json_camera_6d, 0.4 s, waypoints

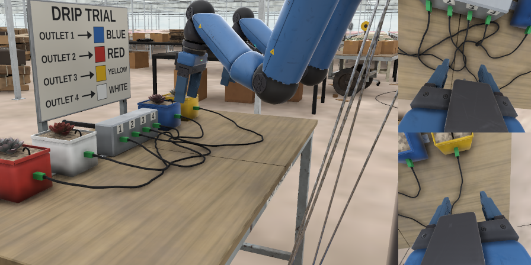R 108 -190 1464, -20 91 37, 41 -26 87, 70. L -36 -105 1133, -18 92 35, 41 -26 88, 70. Base. Camera 1144, 1 -97 -25
{"right": {"position": [0.108, -0.190, 1.464], "rotation": [-0.890, -0.326, 0.318, 0.409, -0.264, 0.874], "gripper": 0.070}, "left": {"position": [-0.036, -0.105, 1.133], "rotation": [-0.895, -0.303, 0.326, 0.406, -0.257, 0.877], "gripper": 0.070}, "base": [0.000, 0.000, 0.000]}

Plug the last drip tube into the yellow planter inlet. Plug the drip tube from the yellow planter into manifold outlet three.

{"right": {"position": [0.106, -0.189, 1.465], "rotation": [-0.891, -0.321, 0.320, 0.408, -0.263, 0.874], "gripper": 0.070}, "left": {"position": [-0.038, -0.104, 1.135], "rotation": [-0.896, -0.298, 0.328, 0.406, -0.256, 0.877], "gripper": 0.070}, "base": [0.001, 0.000, 0.001]}
